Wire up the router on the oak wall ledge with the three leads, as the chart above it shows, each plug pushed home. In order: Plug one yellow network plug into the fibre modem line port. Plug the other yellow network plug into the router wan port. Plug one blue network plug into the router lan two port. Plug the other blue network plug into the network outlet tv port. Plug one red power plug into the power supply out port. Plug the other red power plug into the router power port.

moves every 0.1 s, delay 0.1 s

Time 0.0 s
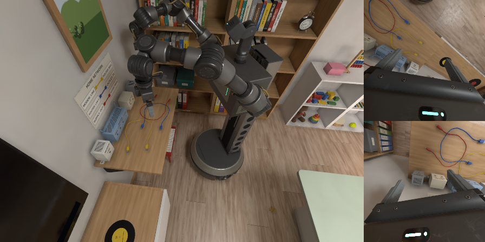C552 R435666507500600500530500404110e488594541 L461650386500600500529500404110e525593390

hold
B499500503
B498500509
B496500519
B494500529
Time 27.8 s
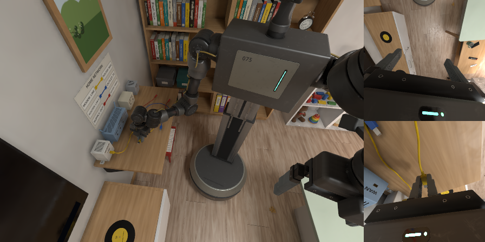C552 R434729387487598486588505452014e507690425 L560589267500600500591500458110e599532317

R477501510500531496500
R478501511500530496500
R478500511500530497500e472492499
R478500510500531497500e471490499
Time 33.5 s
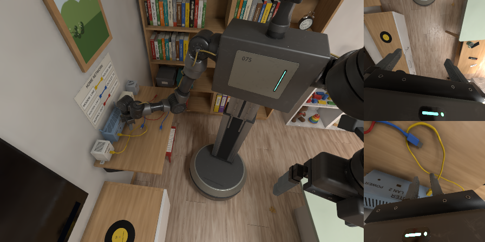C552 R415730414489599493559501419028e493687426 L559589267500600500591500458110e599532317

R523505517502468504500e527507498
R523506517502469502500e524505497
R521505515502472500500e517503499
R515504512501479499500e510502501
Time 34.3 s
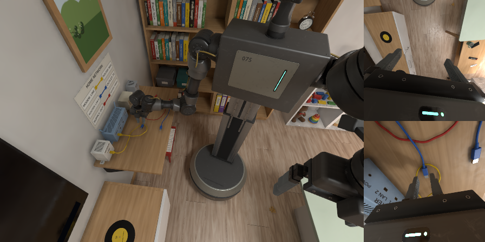C552 R429734426493599489597504477028e508690427 L559589267500600500591500458110e599532317

hold
R499499493500500499493
R497501487499501498500
R497510488499501497500
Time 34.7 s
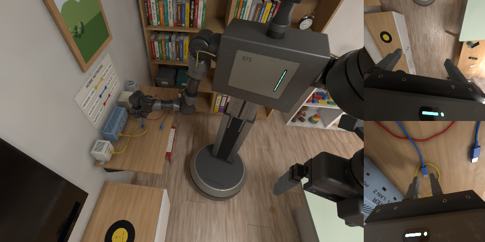C552 R429734424494599490597503477027e507690427 L559589267500600500591500458110e599532317

R498518492500500497500
R499518496
R500514499
R501512500
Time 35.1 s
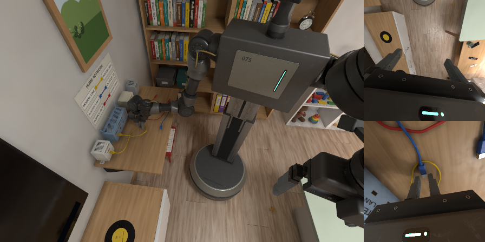C552 R428740421498599489597500476021e505690423 L559589267500600500591500458110e599532317

R501511499
hold
R500502500
hold
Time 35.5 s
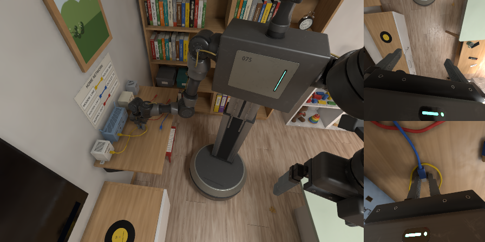C552 R428744420497599489597500476021e505689421 L559589267500600500591500458110e599532317

hold
R502500506
R503500511
R504500513
R503500511
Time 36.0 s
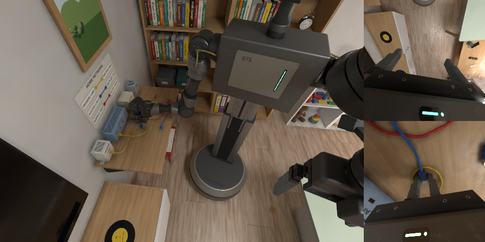C552 R429744423497599489597500476021e506690421 L559589267500600500591500458110e599532317

hold
R500499500
R500500499500500500490
R500500500500500500490
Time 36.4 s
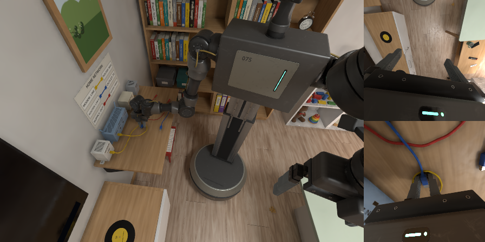C552 R430744425497599489597500476021e506690422 L559589267500600500591500458110e599532317

R500500500500500500479
hold
hold
hold
R500492500500501500500
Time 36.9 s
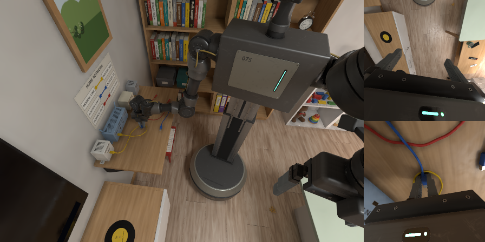C552 R429744425497599489597500476014e506690422 L559589267500600500591500458110e599532317

R499482500500503501500
R498469500500507505500
R496462500499512508500
R493471500498520508500
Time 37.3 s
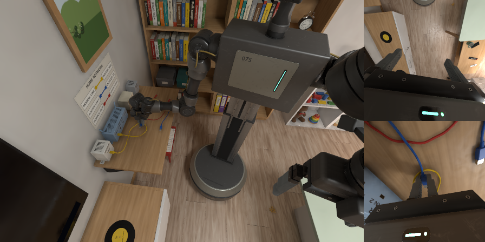C552 R429737425493599490596503471014e508690425 L559589267500600500591500458110e599532317

R490485500498527505500
R487496499497531500500
R486500499497531497500
R487502500497531496500
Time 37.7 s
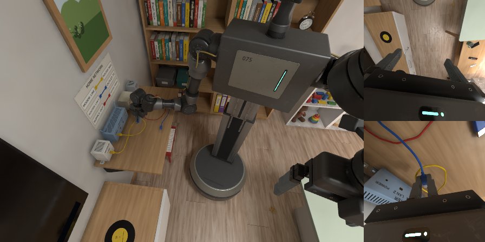C552 R425729425483598491579508439014e507690428 L560589267500600500591500458110e599532317

R488501501498531496500e479495514
R488500500498531496500e477494513
R488501500498531497500
R487501499499531497500
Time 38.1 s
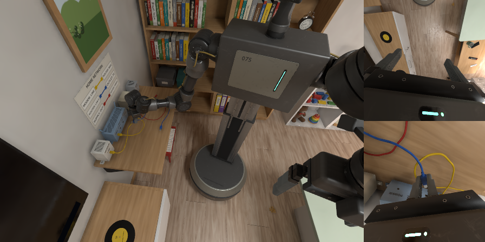C552 R419729425486599495543502410014e498688433 L559589267500600500591500458110e599532317

R486502499499530497500
R482508501500525498500
R478513502500520498500
R479513502500513499500
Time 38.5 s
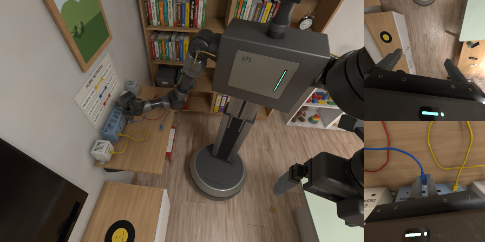C552 R413731425488599500501500400014e489685433 L559589267500600500591500458110e599532317

R484510502500507500500
R492506501
R498502501500501501500
hold
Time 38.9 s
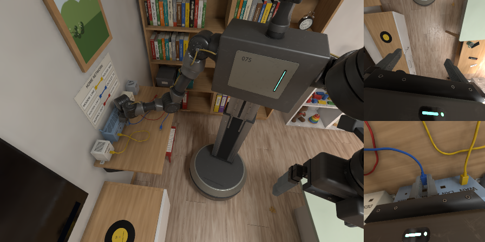C552 R406736425490599501488500401014e483683424 L559589267500600500591500458110e599532317

R501499500
hold
hold
R498500503
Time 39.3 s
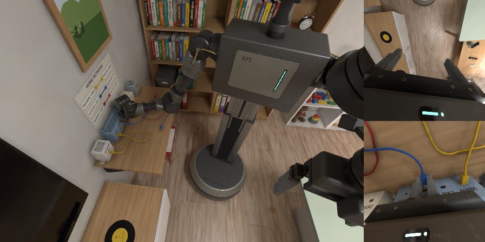C552 R406736425489599501487500401014e483683424 L559589267500600500591500458110e599532317

R497499506501499500500
R497499506
R497500505
R496500503
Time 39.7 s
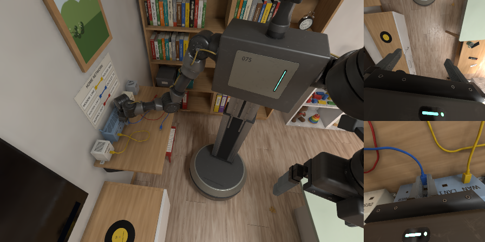C552 R405736427489599502488501401014e482682424 L559589267500600500591500458110e599532317

R495499500
R494499500
R493500501
R491500501
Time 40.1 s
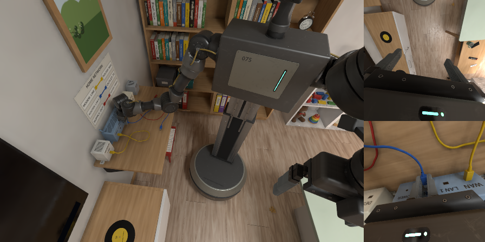C552 R403736427489599502488501401014e480681424 L559589267500600500591500458110e599532317

R489500502
R488500502
R486500502
R486500502
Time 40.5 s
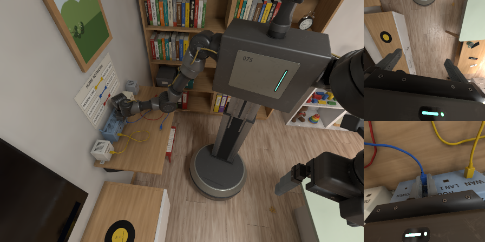C552 R401736428491600501488500401014e477680423 L560589267500600500591500458110e599532317

hold
R492500501
R498500500
R500500500
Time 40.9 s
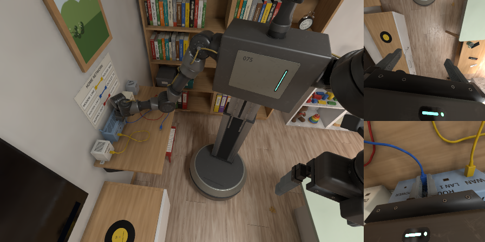C552 R400736428491600502488501401014e477679422 L560589267500600500591500458110e599532317

R501500500
R502500499
hold
hold
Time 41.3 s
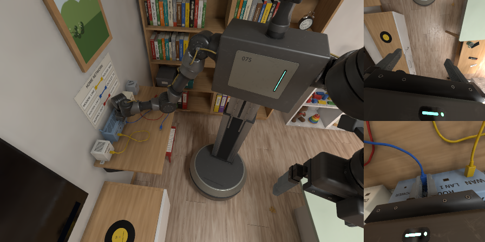C552 R400736428489599502488501401014e478680422 L559589267500600500591500458110e599532317

R502500499500500500514
hold
hold
R501499500
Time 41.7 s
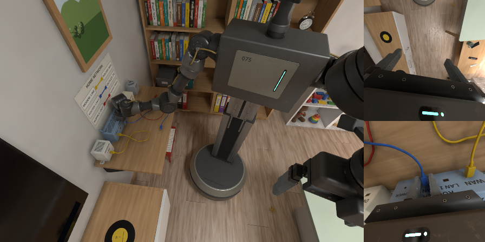C552 R401736428489599502488501401028e479681422 L559589267500600500591500458110e599532317

hold
hold
hold
hold
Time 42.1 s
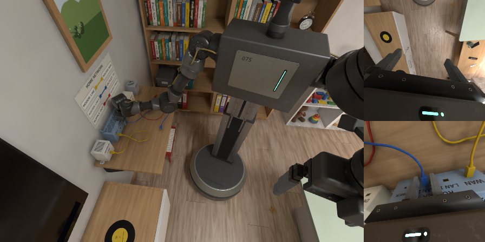C552 R401736428489599502488501401028e479681423 L559589267500600500591500458110e599532317

hold
R502492500
R505485500499499500500
R515481499499492500500
R526482497499483500500
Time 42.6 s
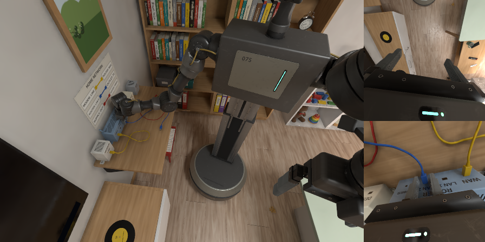C552 R402733428489599502489500401028e479681426 L559589267500600500591500458110e599532317

R535490496500476501500
R540499495500471502500e540514513
R542504495501469503500
R541505495501469503500
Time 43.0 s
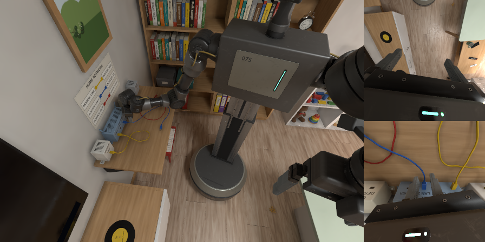C552 R415728426487599497521500402028e492686435 L559589267500600500591500458110e599532317

R540505495501469502500
R540505495501469502500
R540505496502469503500
R540505496502469503500
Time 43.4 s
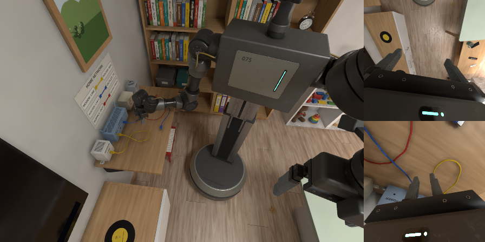C552 R433730425485599492563503422028e512690435 L559589267500600500591500458110e599532317

R541505495503469502500
R541505495503469500500
R538505495502471497500e530497501
R535504496501474495500e522497506
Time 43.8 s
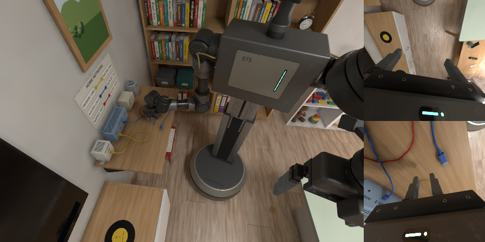C552 R450732423487599490591508459028e531691432 L559589267500600500591500458110e599532317

R525503497501480495500e514498506
R516502499501487496500e508499504
R508501499500494498500e503499502
Re501499500
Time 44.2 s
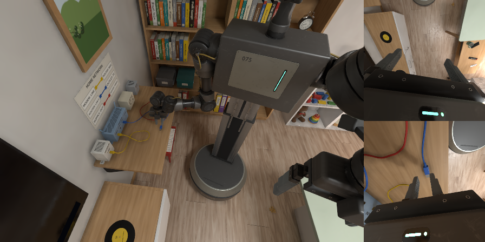C552 R461733423496599489599503488028e538690434 L559589267500600500591500458110e599532317

hold
hold
R500505500500500499500
R501511501
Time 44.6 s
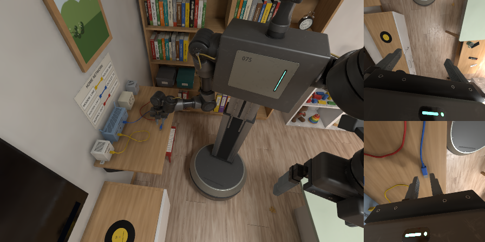C552 R462733422497599489599502489028e538690434 L559589267500600500591500458110e599532317

R501518501500501499500
R500522500500501499500e497501488
R500520500
R500514500
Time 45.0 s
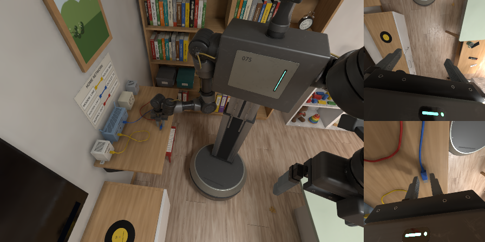C552 R462740423499599488599500489028e538690429 L559589267500600500591500458110e599532317

hold
R500502500
hold
R500500500500500499472
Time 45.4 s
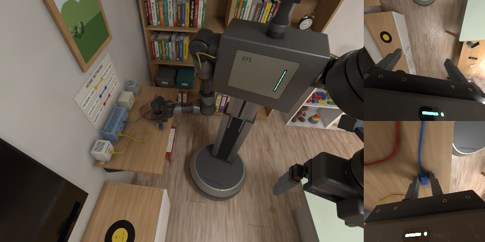C552 R462744423499599489599500489028e537690426 L559589267500600500591500458110e599532317

hold
hold
hold
hold
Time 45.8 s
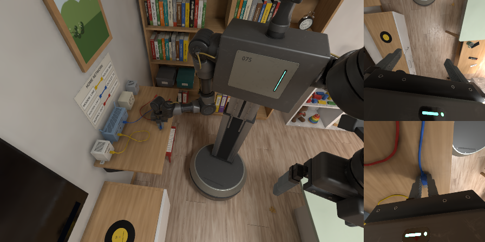C552 R462744423500599489599499489014e537690427 L559589267500600500591500458110e599532317

hold
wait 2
R501492500
R500482501500502501500
R497470506500506504500e503499527
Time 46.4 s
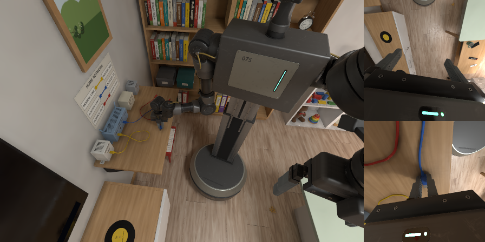C552 R462743422499599489599499489014e537690428 L559589267500600500591500458110e599532317

R492462512500512508500
R484470524500520509500
R476484535499528509500
R471495540498531506500
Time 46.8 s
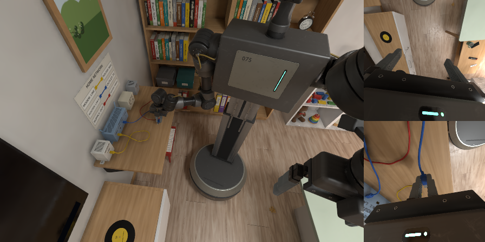C552 R459730428488599490595509471014e537689438 L560589267500600500591500458110e599532317

R470500542499531504500
R470501544499532501500
R472502544498532499500
R472501544497532498500
